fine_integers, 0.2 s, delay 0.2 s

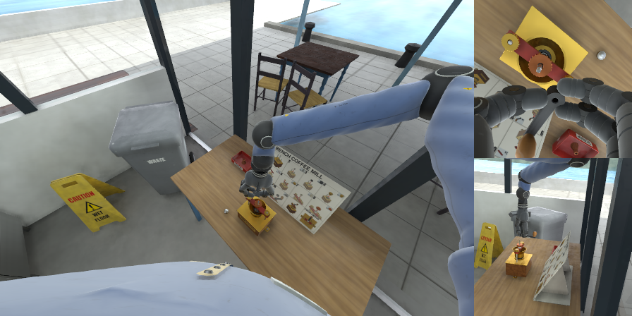R 513 46 233, 1 2 -100, -8 100 2, 8, tips 0 -17 158, 15 14 159, -15 13 160. Camera 131 19 947, 61 19 -77, 29 -96 0
51320,4627,23275,-1265,31317,255,789,0,-1677,15783,1517,1383,15945,-1517,1341,16011

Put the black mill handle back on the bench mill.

49303,2194,22207,1062,31474,100,0,0,-1072,15487,1517,864,15729,-1517,734,15692
